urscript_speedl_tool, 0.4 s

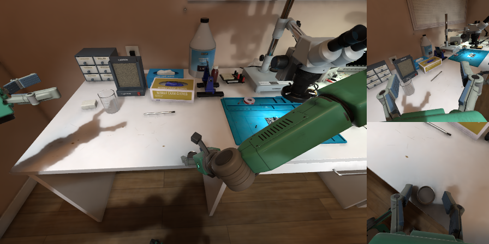R 38 469 314, -35 69 63, 87 -1 49, 67. L -335 195 336, 61 7 79, 79 -6 -60, 116. Base. Camera 489, 0 70 72, 100 0 0

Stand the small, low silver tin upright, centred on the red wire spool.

speedl(in_tool([0.000, -0.001, 0.001, 0.00, -0.01, 0.00]), a=5) # right
rq_move(199) # right
speedl(in_tool([0.000, 0.000, 0.000, 0.00, 0.00, 0.00]), a=5) # left
rq_move(0) # left
set_base([0.000, 0.000, 0.000])
